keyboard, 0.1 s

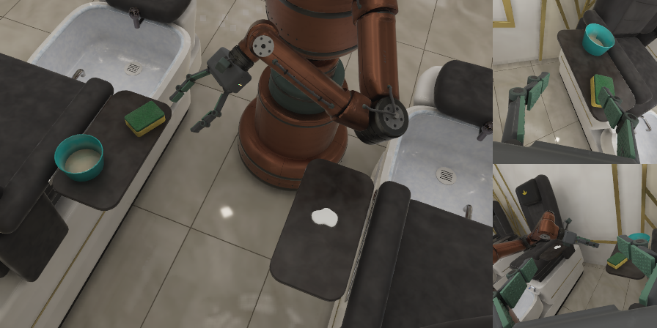R -140 718 1122, 23 15 -96, -97 3 -23, 138. L -102 934 724, -68 63 -37, -56 -12 82, 93. Camera 1056, 4 85 52, 100 -5 0

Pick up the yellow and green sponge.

L> a16 f4 w13 q2 l2
